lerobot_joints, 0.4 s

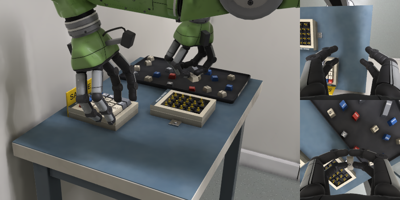R joints -26 -28 71 54 135 114 -65, 444 -57 61, 12 -9 -99, -60 -80 0, 0, tips 18 -10 128, 18 5 127, -18 14 131, -18 -14 131. L joints 9 2 64 29 121 150 19, 478 251 101, -31 -10 -95, -1 99 -11, 68, tips 18 46 147, 18 -38 147, -18 -39 147, -18 36 146. Torso joints 819. Base. Camera 126 841 452, 38 -81 -44, -90 -44 2
{"right_j1.pos": -26.1, "right_j2.pos": -28.1, "right_j3.pos": 70.9, "right_j4.pos": 54.3, "right_j5.pos": 134.9, "right_j6.pos": 113.5, "right_j7.pos": -64.8, "right_grip.pos": 0, "right_thumb_x.pos": 18.4, "right_thumb_y.pos": -9.9, "right_thumb_z.pos": 127.9, "right_index_x.pos": 18.4, "right_index_y.pos": 5.2, "right_index_z.pos": 126.6, "right_middle_x.pos": -18.4, "right_middle_y.pos": 13.5, "right_middle_z.pos": 130.8, "right_ring_x.pos": -18.4, "right_ring_y.pos": -13.6, "right_ring_z.pos": 130.8, "left_j1.pos": 9.5, "left_j2.pos": 1.7, "left_j3.pos": 64.0, "left_j4.pos": 29.2, "left_j5.pos": 121.4, "left_j6.pos": 150.0, "left_j7.pos": 19.4, "left_grip.pos": 54, "left_thumb_x.pos": 18.4, "left_thumb_y.pos": 45.8, "left_thumb_z.pos": 146.6, "left_index_x.pos": 18.4, "left_index_y.pos": -38.2, "left_index_z.pos": 146.8, "left_middle_x.pos": -18.4, "left_middle_y.pos": -38.9, "left_middle_z.pos": 146.9, "left_ring_x.pos": -18.4, "left_ring_y.pos": 36.0, "left_ring_z.pos": 146.4, "t1.pos": 818.6, "forward.pos": 0.0, "left.pos": 0.0, "turn_left.pos": 0.0}

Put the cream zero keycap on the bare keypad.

{"right_j1.pos": -38.3, "right_j2.pos": -22.6, "right_j3.pos": 67.7, "right_j4.pos": 52.5, "right_j5.pos": 127.9, "right_j6.pos": 125.6, "right_j7.pos": -22.3, "right_grip.pos": 0, "right_thumb_x.pos": 18.4, "right_thumb_y.pos": -9.7, "right_thumb_z.pos": 127.8, "right_index_x.pos": 18.4, "right_index_y.pos": 4.7, "right_index_z.pos": 126.2, "right_middle_x.pos": -18.4, "right_middle_y.pos": 5.1, "right_middle_z.pos": 126.4, "right_ring_x.pos": -18.4, "right_ring_y.pos": -5.1, "right_ring_z.pos": 126.4, "left_j1.pos": 9.5, "left_j2.pos": 1.8, "left_j3.pos": 63.2, "left_j4.pos": 30.0, "left_j5.pos": 121.1, "left_j6.pos": 150.4, "left_j7.pos": 19.0, "left_grip.pos": 32, "left_thumb_x.pos": 18.4, "left_thumb_y.pos": 28.1, "left_thumb_z.pos": 146.6, "left_index_x.pos": 18.4, "left_index_y.pos": -26.2, "left_index_z.pos": 146.8, "left_middle_x.pos": -18.4, "left_middle_y.pos": -23.9, "left_middle_z.pos": 146.9, "left_ring_x.pos": -18.4, "left_ring_y.pos": 24.5, "left_ring_z.pos": 146.4, "t1.pos": 819.4, "forward.pos": 0.2, "left.pos": 0.1, "turn_left.pos": 0.0}
